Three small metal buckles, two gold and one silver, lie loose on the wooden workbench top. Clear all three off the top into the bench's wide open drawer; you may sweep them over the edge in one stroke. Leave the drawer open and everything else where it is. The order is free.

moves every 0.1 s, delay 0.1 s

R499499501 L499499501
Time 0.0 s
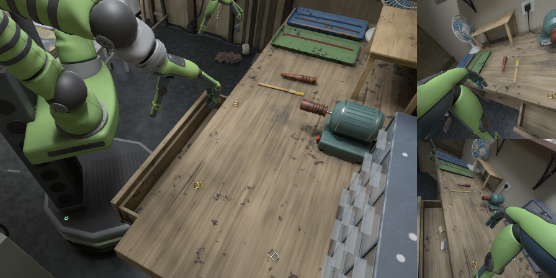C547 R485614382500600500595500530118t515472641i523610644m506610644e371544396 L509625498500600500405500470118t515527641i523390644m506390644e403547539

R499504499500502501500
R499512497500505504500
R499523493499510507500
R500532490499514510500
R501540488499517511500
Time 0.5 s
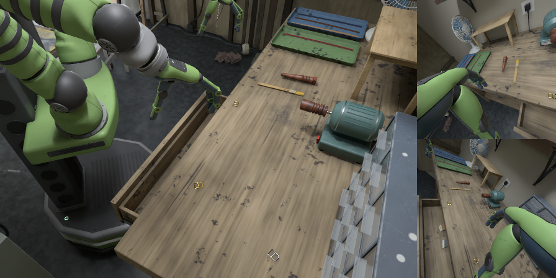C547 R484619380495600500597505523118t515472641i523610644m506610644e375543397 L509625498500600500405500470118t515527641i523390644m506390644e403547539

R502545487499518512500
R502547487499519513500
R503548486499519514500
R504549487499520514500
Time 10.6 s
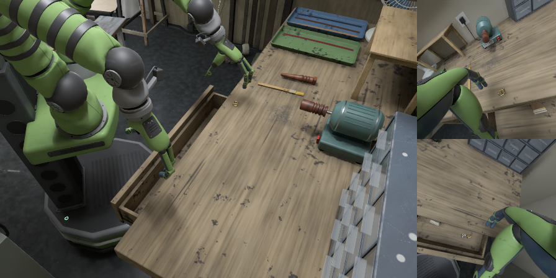C547 R461640370464589528568545442118t515472641i523610644m506610643e380541400 L516657461492599506404491526118t515527641i523390644m506390644e429567525

L503529485
L500524491
L500517495500500500500
L499509499
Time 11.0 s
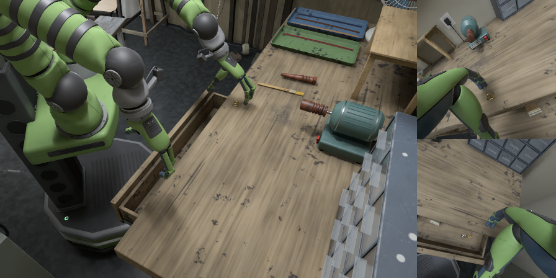C547 R461640370464589528568545442118t515472641i523610644m506610643e380541400 L517667456492599507406490533118t515527641i523390644m506390644e432572521

hold
R499499500
hold
Li500499500
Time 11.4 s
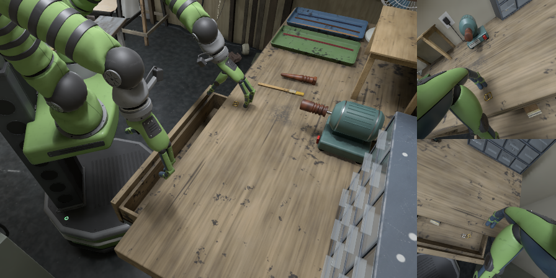C547 R461640370464589528568545442118t515472641i523610644m506610643e380541400 L517668456493600507406491532118t515527641i523391644m506390644e432572521

Lm500499500
L495501502i500498500
L489501505
L481501507m500499500
L473500510
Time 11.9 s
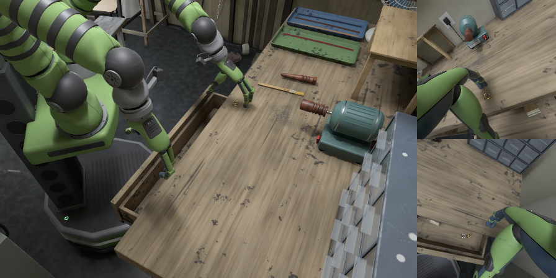C547 R461640370464589528568545442118t515472641i523610644m506610643e380541400 L515668457493600507406491532118t515528641i523387644m506388643e431570522

L466500512m500501501
L461500514i500502500
L460500515m500502501e479478511
L461501514m500503501
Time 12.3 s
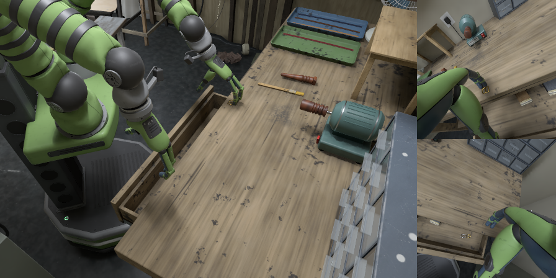C547 R461640370464589528568545442118t515472641i523610644m506610643e380541400 L504668460493600507406491532118t515528641i523389644m506387644e424562524

L467499512m500504501
L475495509
L483493506m500504500
L491493503m500501500
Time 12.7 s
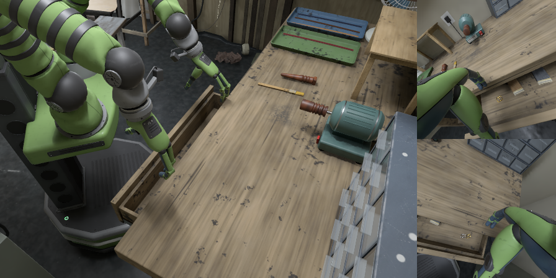C547 R461640370464589528568545442118t515472641i523610644m506610643e380541400 L495667464492599507406490532118t515528641i523389644m506391644e418557526

Lm500499499
hold
hold
hold
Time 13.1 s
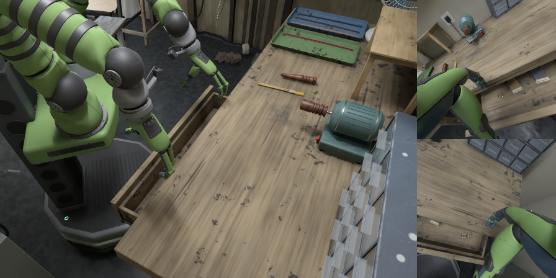C547 R461640370464589528568545442118t515472641i523610644m506610643e380541400 L494666464492599507406490532118t515528641i523389644m506390643e418557527

hold
L498498501
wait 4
L498485504
L496470509
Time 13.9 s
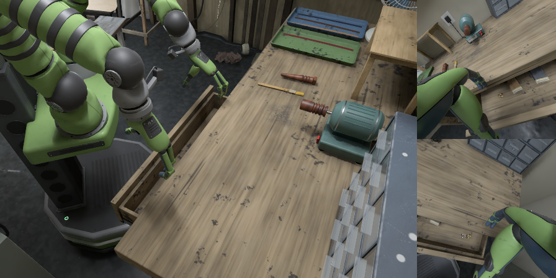C547 R461640370464589528568545442118t515472641i523610644m506610643e380541400 L494666464491599507406490532118t515528641i523389644m506390643e417557527

L495450514
L494440517
L494440516
L494448514
